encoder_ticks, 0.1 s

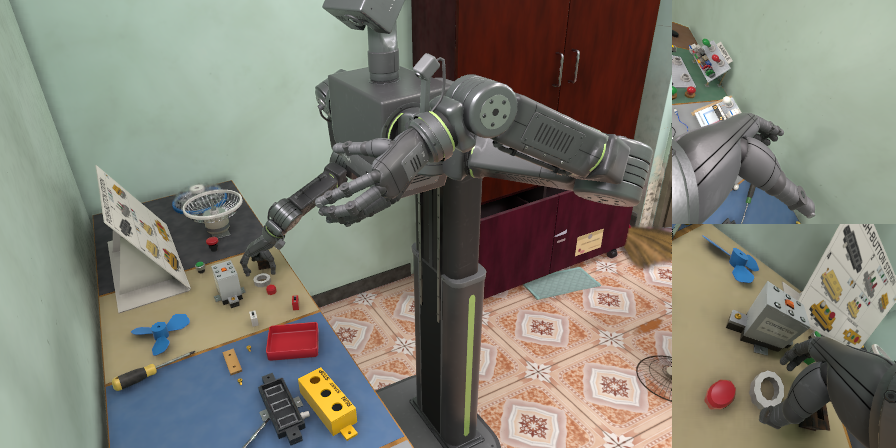R joints -23 32 -18 120 -14 -69 67, 337 -270 38, 0 0 -100, 87 -50 0, 60, tips 13 3 104, 20 76 105, 6 76 105, -9 33 55, -18 32 50. L joints 93 124 -57 126 -72 52 -78, 354 437 615, 73 -65 -22, -57 -75 34, 81, tips 13 10 103, 18 -89 104, 3 -89 105, -11 -90 102, -24 -88 86. Torso joints 854. Base. Camera 572 1008 891, -31 -81 -49, -91 40 -9
1782,2417,1843,3417,1893,1258,2814,60,13,3,104,20,76,105,6,76,105,-9,33,55,-18,32,50,3111,3459,1403,3477,1234,2642,1156,81,13,10,103,18,-89,104,3,-89,105,-11,-90,102,-24,-88,86,854,0,0,2048

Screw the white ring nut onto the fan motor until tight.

1784,2408,1836,3384,1880,1286,2822,60,13,4,104,20,76,105,6,76,105,-9,33,55,-17,32,50,3111,3458,1405,3476,1235,2644,1156,81,13,10,103,18,-89,104,3,-89,105,-11,-90,102,-24,-88,86,853,0,0,2048
